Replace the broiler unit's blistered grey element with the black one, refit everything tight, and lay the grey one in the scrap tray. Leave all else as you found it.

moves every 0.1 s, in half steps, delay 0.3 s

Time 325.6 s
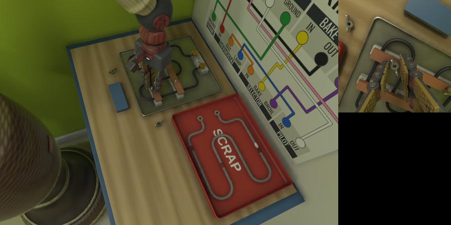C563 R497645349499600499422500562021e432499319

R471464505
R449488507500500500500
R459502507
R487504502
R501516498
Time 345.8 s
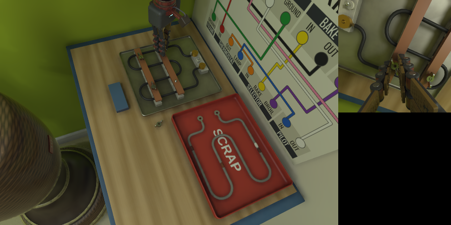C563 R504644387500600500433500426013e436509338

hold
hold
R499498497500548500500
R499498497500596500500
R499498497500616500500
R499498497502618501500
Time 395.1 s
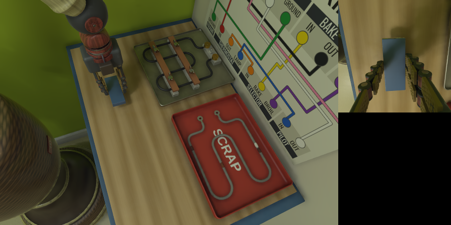C563 R465646344502600501593498538041e413490314

R499504497
R499504497
hold
hold
hold
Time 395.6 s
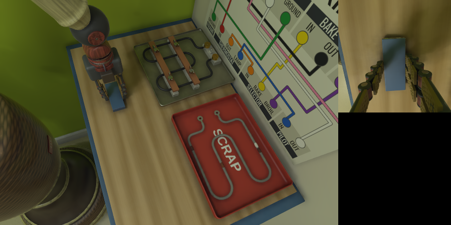C563 R464652343501600501593499538041e417493316

hold
hold
hold
hold
R498478499
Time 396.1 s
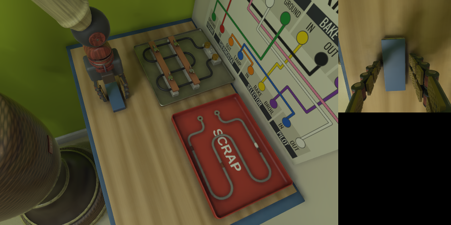C563 R464653343501600500593499538056e417493317

R498458499
R499442497
R501438498
R523440514
R546452533500498500482
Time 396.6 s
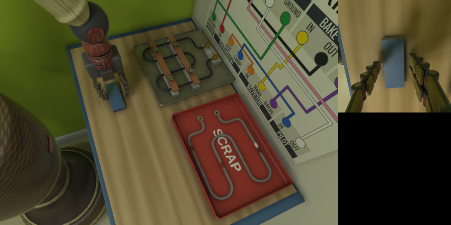C563 R464649344501600500593499538056e414491315

R574472556
R594490569
R605496575
R603496575503498499500
R594496569
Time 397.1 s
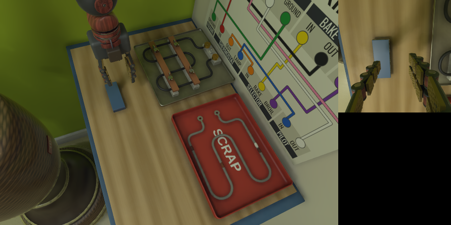C563 R473636350501600500592499538056e413488315

R582498561
R557506543
R532514524
R512510508
R502502501501498498500
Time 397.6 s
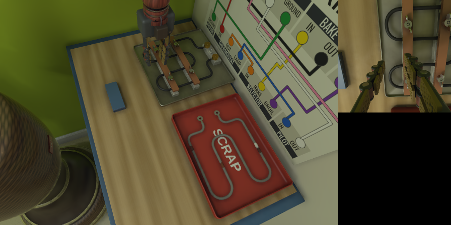C563 R500637370500600500592500539038e431500327

hold
hold
hold
R499510496
R498524495
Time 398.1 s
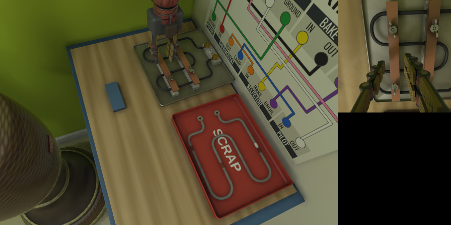C563 R505639374501600500592499540038e434503330

R497530497
R499526497500502500472
R499518497
R497510497
hold
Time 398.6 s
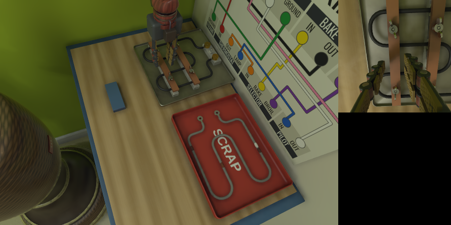C563 R505644374501600500592499540038e436506331

hold
R499496497
hold
hold
hold
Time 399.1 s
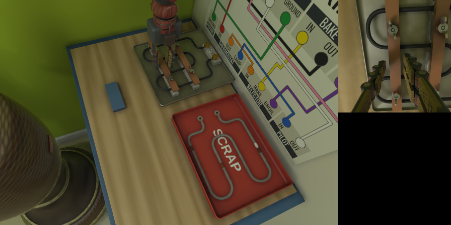C563 R504647374501600500592499539032e437507332

R495496496
R494496494
R489498490
R481498487
R475498481
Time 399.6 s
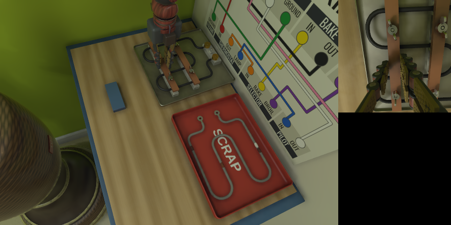C563 R505647374501600500592499539021e437507332

R471498479500502500500
R471498479
R471498479
R469498479500502500500
R470498477
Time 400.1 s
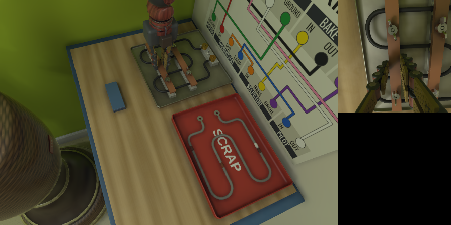C563 R501647372501600500592499539021e435505330

R471498479
R473498480499504502500
R474498482
R478498484
R482498485
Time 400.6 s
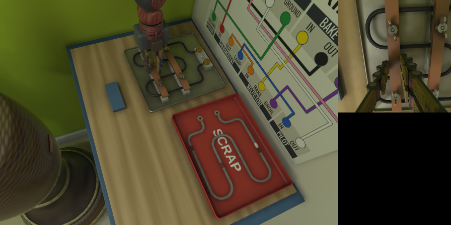C563 R495647367501600500592498539021e431502328

R485498488
R489498490
hold
hold
R499496497500500500500
